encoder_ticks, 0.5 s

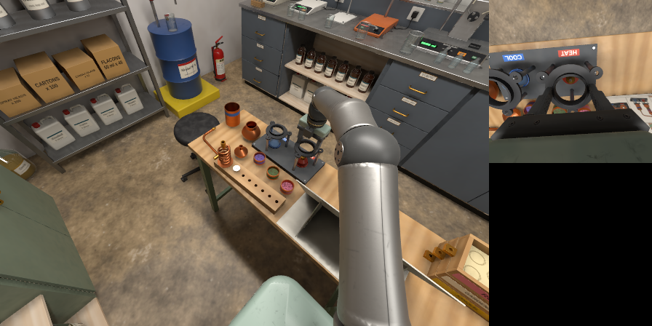R joints -40 57 -2 58 2 64 37, 569 428 138, 0 0 -100, 1 -100 0, 70. Torso joints 542. Base. Head 46 53. Camera -15 203 765, 42 43 -80, 71 -70 0
1591,2702,2020,2712,2072,2780,2472,70,542,0,0,2048,2567,2649

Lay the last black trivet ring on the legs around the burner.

1591,2711,2020,2716,2073,2767,2471,59,542,0,0,2048,2567,2649
